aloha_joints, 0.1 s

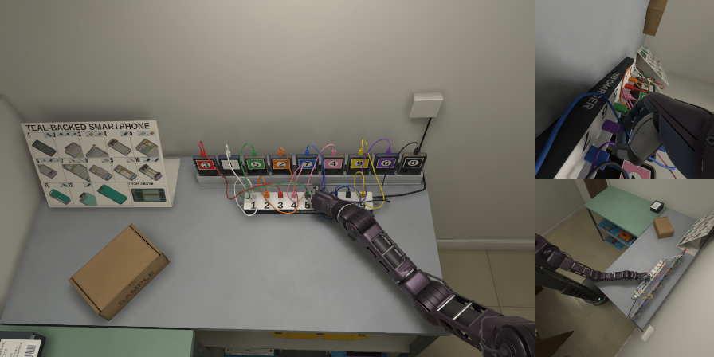R joints 11 28 52 74 8 -32 -70, 367 -704 68, -7 -88 -47, 99 -11 5, 7, tips 14 25 91, 15 53 92, 5 36 62, -9 34 56, -18 33 50. Torso joints 725. Base. Camera 478 -52 1240, 4 -52 -85, -99 7 -8
[0.188, 0.484, 0.909, 1.286, 0.133, -0.558, -1.218, 0.09, 0.014, 0.025, 0.091, 0.015, 0.053, 0.092, 0.005, 0.036, 0.062, -0.009, 0.034, 0.056, -0.018, 0.033, 0.050, 0.725, 0.000, 0.000, 0.000]

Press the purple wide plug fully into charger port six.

[0.180, 0.424, 0.917, 1.400, 0.087, -0.619, -1.200, 0.09, 0.015, 0.024, 0.090, 0.015, 0.053, 0.091, 0.005, 0.036, 0.062, -0.009, 0.034, 0.056, -0.018, 0.033, 0.050, 0.725, 0.000, 0.000, 0.000]
